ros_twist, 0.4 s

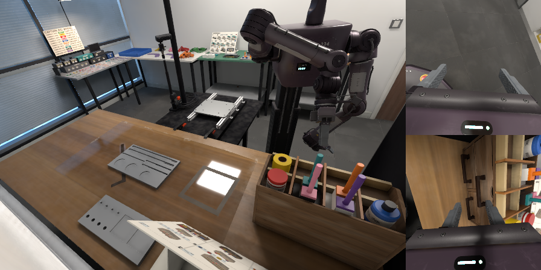R 533 -61 1113, 59 -7 -81, 75 -33 57, 50. L 18 271 614, -20 66 -72, 71 61 36, 110. Base. Camera 1086 -399 1576, -79 -14 -60, -10 99 -10

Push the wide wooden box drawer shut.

finished: true
